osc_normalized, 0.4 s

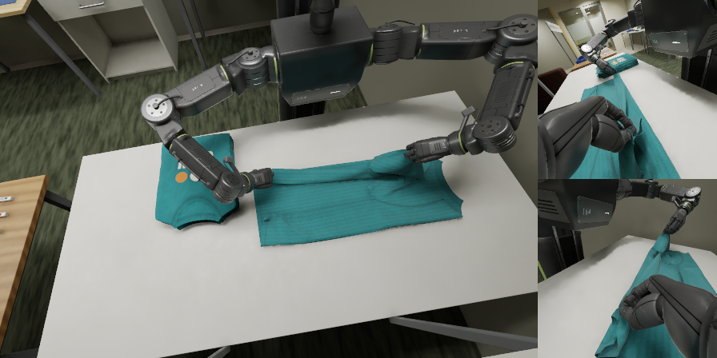R 321 -240 69, -54 1 -84, 1 100 0, 0, tips 15 42 101, 18 51 107, 5 47 106, -10 41 103, -23 42 91. L 374 232 141, -39 0 -92, 1 100 0, 0, tips 10 -43 100, 18 -45 105, 0 -47 105, -11 -40 103, -23 -42 92. Base. Camera 728 -221 815, -45 0 -89, 16 98 -8

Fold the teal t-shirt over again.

[0.065, -0.006, -0.057, 0.000, 0.096, 0.000, 1.00, 0.000, 0.000, 0.000, 0.000, 0.000, 0.000, 0.000, 0.000, 0.000, 0.000, 0.000, 0.000, 0.000, 0.000, 0.000, 0.169, 0.000, -0.165, -0.026, 0.094, -0.066, 1.00, 0.000, 0.000, 0.000, 0.000, 0.000, 0.000, 0.003, 0.008, 0.000, 0.000, 0.000, 0.000, 0.000, 0.000, 0.000, 0.000, 0.000, 0.000]
